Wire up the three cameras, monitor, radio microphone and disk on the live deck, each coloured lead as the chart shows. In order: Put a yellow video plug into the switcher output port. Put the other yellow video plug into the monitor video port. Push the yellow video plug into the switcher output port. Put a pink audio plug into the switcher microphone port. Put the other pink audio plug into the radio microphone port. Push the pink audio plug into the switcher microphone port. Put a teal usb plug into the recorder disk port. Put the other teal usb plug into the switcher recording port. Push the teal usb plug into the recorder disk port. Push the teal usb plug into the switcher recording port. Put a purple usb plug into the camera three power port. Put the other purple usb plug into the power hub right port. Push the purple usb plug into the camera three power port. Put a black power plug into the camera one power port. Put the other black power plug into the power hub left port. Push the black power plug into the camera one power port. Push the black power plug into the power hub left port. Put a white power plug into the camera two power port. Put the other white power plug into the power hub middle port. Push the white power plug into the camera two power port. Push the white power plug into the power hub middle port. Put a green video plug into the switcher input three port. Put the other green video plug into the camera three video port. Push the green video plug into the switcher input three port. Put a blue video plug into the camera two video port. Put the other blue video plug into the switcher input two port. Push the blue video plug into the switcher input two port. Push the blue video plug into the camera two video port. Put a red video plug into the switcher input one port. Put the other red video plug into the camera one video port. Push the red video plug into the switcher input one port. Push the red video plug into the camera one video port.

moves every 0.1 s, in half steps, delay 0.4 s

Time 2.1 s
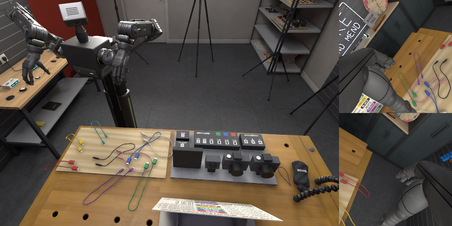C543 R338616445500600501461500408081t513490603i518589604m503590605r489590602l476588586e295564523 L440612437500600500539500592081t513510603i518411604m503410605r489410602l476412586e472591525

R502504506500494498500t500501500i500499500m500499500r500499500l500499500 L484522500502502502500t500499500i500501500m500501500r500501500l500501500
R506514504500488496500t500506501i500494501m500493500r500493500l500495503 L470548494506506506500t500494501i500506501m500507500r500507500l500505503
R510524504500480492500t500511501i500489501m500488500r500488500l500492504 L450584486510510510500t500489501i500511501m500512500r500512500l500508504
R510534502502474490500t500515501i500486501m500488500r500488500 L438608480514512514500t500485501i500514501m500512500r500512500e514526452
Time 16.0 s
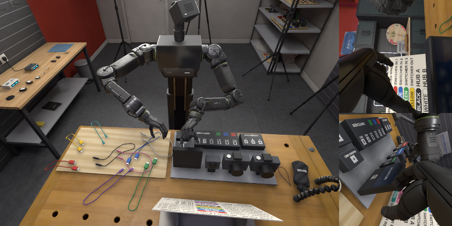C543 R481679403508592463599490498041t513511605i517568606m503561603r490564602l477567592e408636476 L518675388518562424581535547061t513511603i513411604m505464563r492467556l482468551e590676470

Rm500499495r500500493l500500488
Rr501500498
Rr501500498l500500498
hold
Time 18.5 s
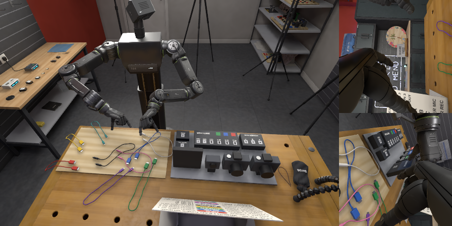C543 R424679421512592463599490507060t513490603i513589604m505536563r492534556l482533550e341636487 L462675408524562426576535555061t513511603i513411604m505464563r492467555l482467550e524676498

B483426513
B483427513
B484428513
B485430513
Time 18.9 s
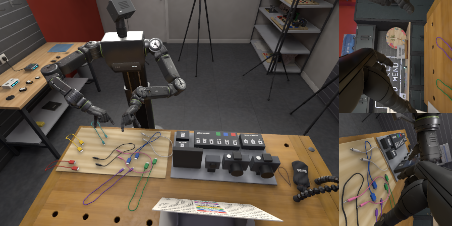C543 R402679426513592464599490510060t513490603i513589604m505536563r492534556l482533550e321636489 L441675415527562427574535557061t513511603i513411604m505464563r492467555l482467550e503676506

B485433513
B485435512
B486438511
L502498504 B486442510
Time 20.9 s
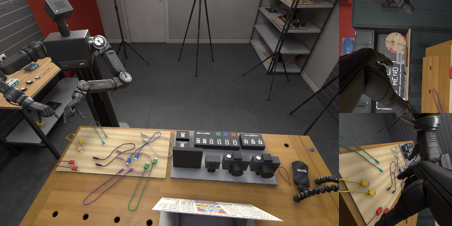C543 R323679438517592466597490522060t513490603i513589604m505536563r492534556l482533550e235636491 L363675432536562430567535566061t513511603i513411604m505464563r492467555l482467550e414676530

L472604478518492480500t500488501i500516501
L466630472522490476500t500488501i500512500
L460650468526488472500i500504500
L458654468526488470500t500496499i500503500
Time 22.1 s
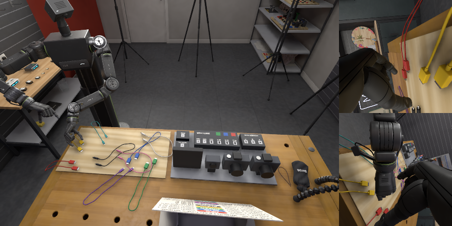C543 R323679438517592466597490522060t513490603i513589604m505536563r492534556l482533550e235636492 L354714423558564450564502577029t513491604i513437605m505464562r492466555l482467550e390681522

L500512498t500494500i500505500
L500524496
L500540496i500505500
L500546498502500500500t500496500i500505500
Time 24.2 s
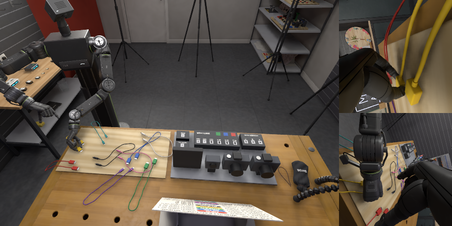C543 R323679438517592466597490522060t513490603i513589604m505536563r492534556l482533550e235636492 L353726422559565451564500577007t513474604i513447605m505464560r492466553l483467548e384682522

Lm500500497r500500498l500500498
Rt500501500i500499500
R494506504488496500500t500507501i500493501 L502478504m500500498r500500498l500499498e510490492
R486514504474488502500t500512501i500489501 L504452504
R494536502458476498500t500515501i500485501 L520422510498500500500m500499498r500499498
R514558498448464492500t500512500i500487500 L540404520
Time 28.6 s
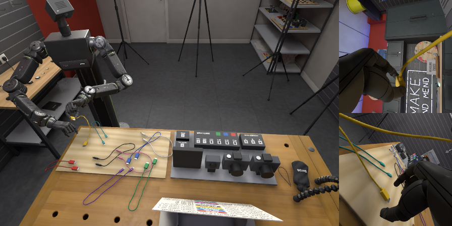C543 R342712440535592482594465504031t513509605i513569605m505536563r492534556l483533550e251659491 L359670433524532408570560539007t513474604i513447605m505463553r491465547l482465543e409688540

R466486514582570497500 L500378504
R464488514582570497500 L500392504
R462488514582570499500 L498410504
R464488514580568499500 L500424504
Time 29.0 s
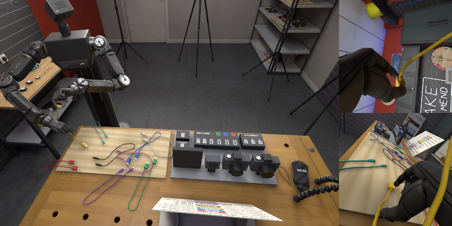C543 R336710442536592514583476449031t513509605i513569605m505536563r492534556l483533550e246646489 L353643432519523405569566530007t513474604i513447605m505463553r491465547l482465543e410677528

R468490514570560499500 L500440504
R474492510558550498500e492472502 L500454504
R484494508538532500500e494492502
R492496506520518500500e496498502 L500486502
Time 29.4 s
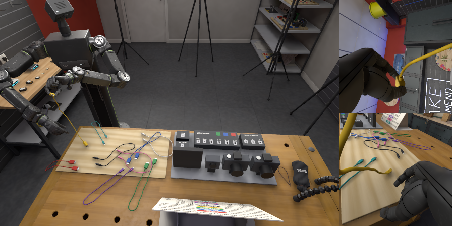C543 R331708445545582536560501420031t513509605i513569605m505536563r492534556l483533550e244639488 L353628432519523404569566529007t513474604i513447605m505463553r491465547l482465543e412669522

hold
hold
R500498502
hold
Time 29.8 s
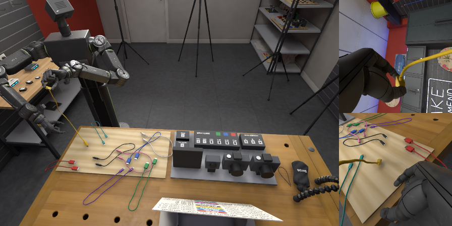C543 R327706447559566546534532412031t513509605i513569605m505536563r492534556l483533550e242633488 L353620432519523404569566529007t513474604i513447605m505463553r491465547l482465543e412663519

hold
hold
hold
R502498504
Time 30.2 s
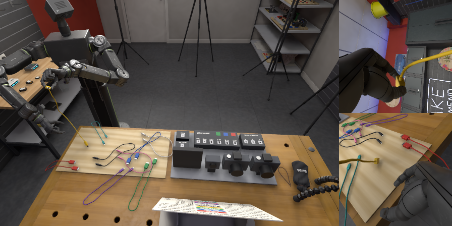C543 R327706447560566546532533411031t513509605i513569605m505536563r492534556l483533550e242633488 L353620432519523404569566529007t513474604i513447605m505463553r491465547l482465543e412663519

hold
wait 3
L500488504
L500476504
L500464504
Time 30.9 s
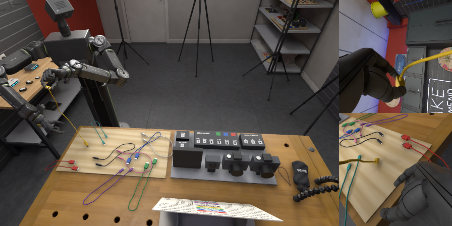C543 R327706447559566546532533411031t513509605i513569605m505536563r492534556l483533550e242633488 L353620432519523404569566529007t513474604i513447605m505463553r491465547l482465543e412663519

L500460504
L500462504
L500468504
hold
hold
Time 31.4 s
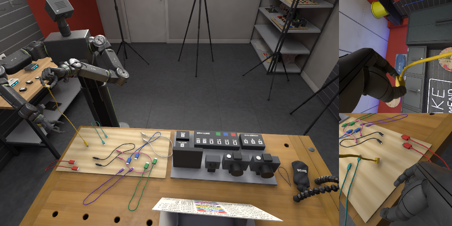C543 R327706447559566546532533411031t513509605i513569605m505536563r492534556l483533550e242633488 L353616432519523404569566529007t513474604i513447605m505463553r491465547l482465543e412660518

hold
hold
hold
hold
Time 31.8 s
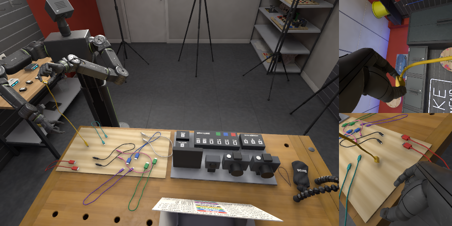C543 R327706447559566546532533411031t513509605i513569605m505536563r492534556l483533550e242633488 L353612432519523404569566529007t513474604i513447605m505463553r491465547l482465543e412658516

hold
hold
L502498502
hold
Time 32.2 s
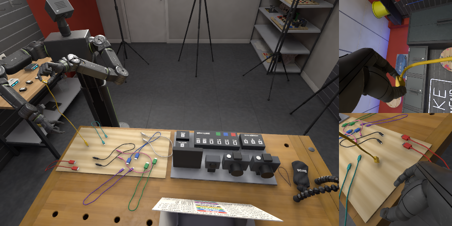C543 R327706447559566546532533411031t513509605i513569605m505536563r492534556l483533550e242633488 L353612432519523404569566529007t513474604i513447605m505463553r491465547l482465543e412658516

hold
hold
hold
hold
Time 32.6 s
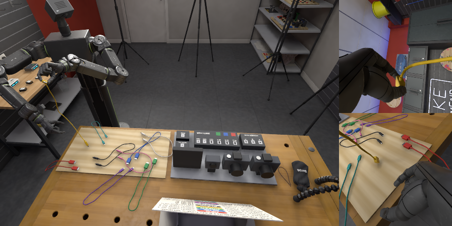C543 R327706447559566546532533411031t513509605i513569605m505536563r492534556l483533550e242633488 L353612432519523404569566529007t513474604i513447605m505463553r491465547l482465543e412658516

hold
L500490504
L500484504
L500478504
L500480504
L500484502
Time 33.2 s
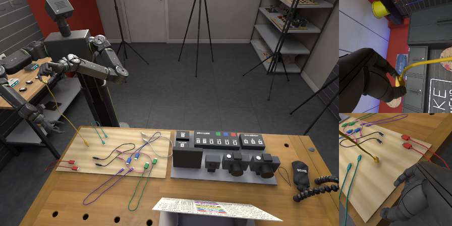C543 R327706447559566546532533411031t513509605i513569605m505536563r492534556l483533550e242633488 L353612432519523404569566529007t513474604i513447605m505463553r491465547l482465543e412658516

hold
hold
hold
L500498504
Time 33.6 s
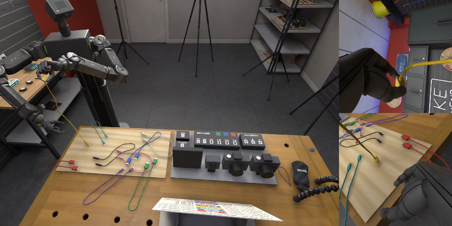C543 R327706447559566546532533411031t513509605i513569605m505536563r492534556l483533550e242633488 L353609432519523404569566529007t513474604i513447605m505463553r491465547l482465543e412656515

hold
hold
hold
hold
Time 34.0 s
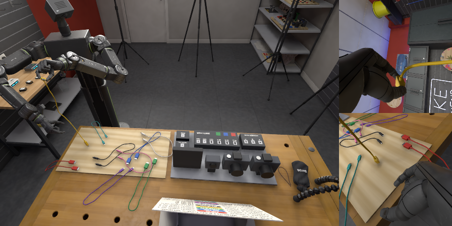C543 R327706447559566546532533411031t513509605i513569605m505536563r492534556l483533550e242633488 L353608432519523404569566529007t513474604i513447605m505463553r491465547l482465543e412655515

hold
hold
hold
hold
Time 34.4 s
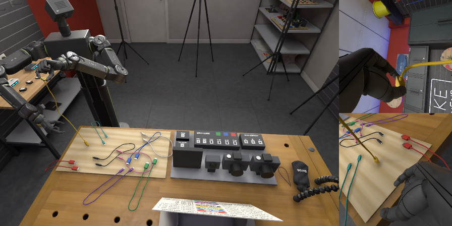C543 R327706447559566546532533411031t513509605i513569605m505536563r492534556l483533550e242633488 L353608432519523404569566529007t513474604i513447605m505463553r491465547l482465543e412655515

hold
hold
Lt503481493r500499500
hold
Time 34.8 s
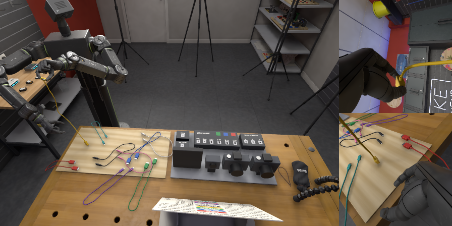C543 R327706447559566546532533411031t513509605i513569605m505536563r492534556l483533550e242633488 L353608432519523404569566529007t513474604i513447605m505463553r491465547l482465543e412655515

hold
hold
hold
hold
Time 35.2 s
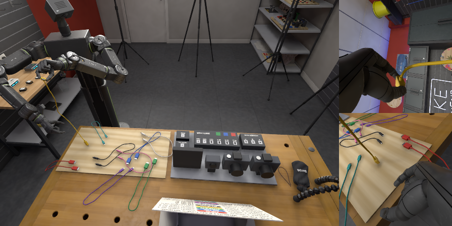C543 R327706447559566546532533411031t513509605i513569605m505536563r492534556l483533550e242633488 L353608432519523404569566529007t513474604i513447605m505463553r491464547l482465543e412655515

hold
hold
hold
hold
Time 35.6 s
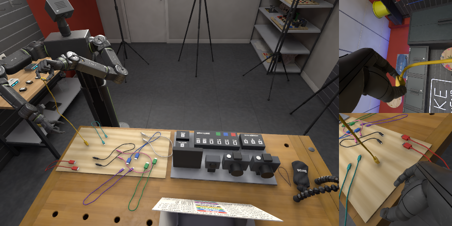C543 R327706447559566546532533411031t513509605i513569605m505536563r492534556l483533550e242633488 L353608432519523404569566529007t514474604i513447605m505463553r491464547l482465543e412655515

hold
hold
hold
hold
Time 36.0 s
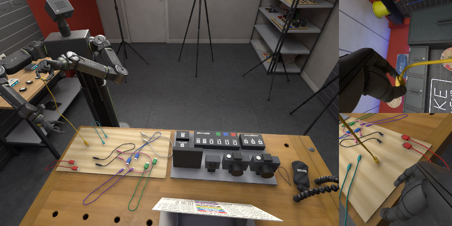C543 R327706447559566546532533411031t513509605i513569605m505536563r492534556l483533550e242633488 L353608432519523404569566529007t514474604i513447605m505463553r491464547l482465543e412655515

hold
hold
hold
hold
hold
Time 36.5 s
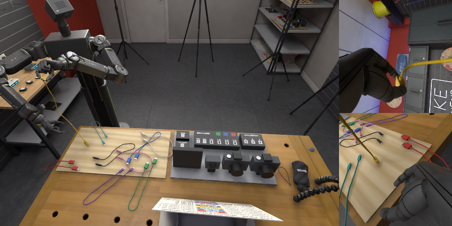C543 R327706447559566546532533411031t513509605i513569605m505536563r492534556l483533550e242633488 L353608432519523404569566529007t514474604i513447605m505463553r491464547l482465543e412655515

hold
Lt501481493
hold
hold
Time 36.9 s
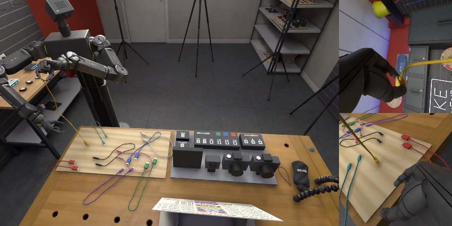C543 R327706447559566546532533411031t513509605i513569605m505536563r492534556l483533550e242633488 L353608432519523404569566529007t514474604i513447605m505463553r491464547l482465543e412655515

hold
R500500500 L502490504
R500502496500500498500 L500478504
R502506492498500496500 L500464506
R502506490498502494500 L494452506
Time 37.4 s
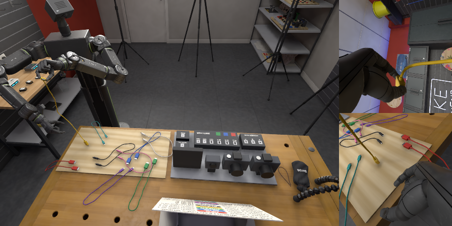C543 R327706447559566546532533411031t513509605i513569605m505536563r492534556l483533550e242633488 L353608432519523404569566529007t513474604i513447605m505463553r491464547l482465543e412655515

R502508488496502494500 L480448510
R502510486496504492500 L462450516
R502510484496504492500 L444464520e462474472
R502512482496504492500 L434484521e460488476
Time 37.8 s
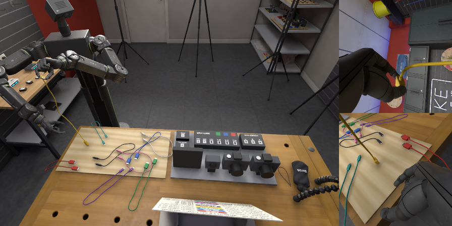C543 R327707446560565546533533411031t513509605i513569605m505536563r492534556l483533550e242634488 L353606432519523404569566529007t513474604i513447605m505463553r491464547l482465543e412654514

R502512482496502492500 L436510522
R502510484496502492500 L444530520
R502510486496502494500 L462544516
R502508490496504494500 L480548510
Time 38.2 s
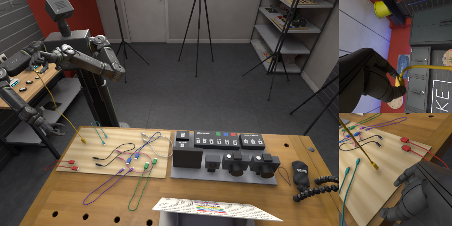C543 R328708443563564545533530410031t513509605i513569605m505536563r492534556l483533550e242639489 L349598434519523404569566529007t513474604i513447605m505463553r491464547l482465543e409648511

R502506492 L494544506
R502504494498502496500 L500534504
L500520504
R502500500
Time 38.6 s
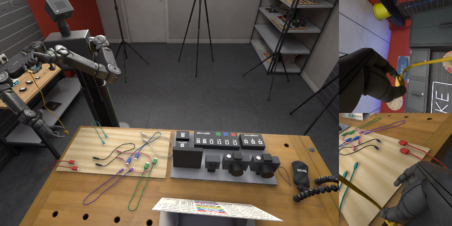C543 R328710440566562542533527410031t513509605i513569605m505536563r492534556l483533550e243645490 L339603436519523404569566529007t513474604i513447605m505463553r491464547l482465543e403652509

hold
hold
hold
hold
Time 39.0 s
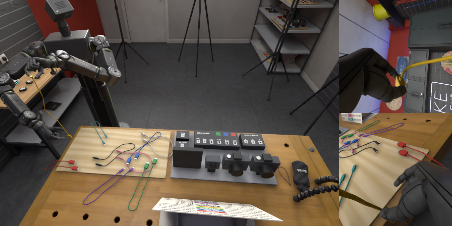C543 R328711439568561541533525409031t513509605i513569605m505536563r492534556l483533550e243647490 L338608437519523404569566529007t513474604i513447605m505463553r491464547l482465543e403655510

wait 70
L502504502
L502508502
L502512502
L500510504
hold
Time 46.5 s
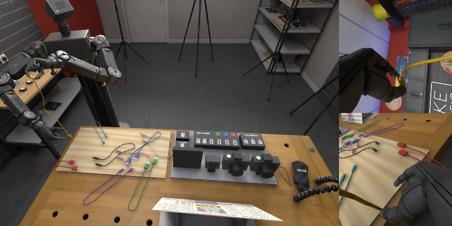C543 R328711438568561541533525409031t513509605i513569605m505536563r492534556l483533550e243647490 L338608437519523404569566529007t513474604i513447605m505463553r491464547l482465543e403655510

hold
hold
hold
hold
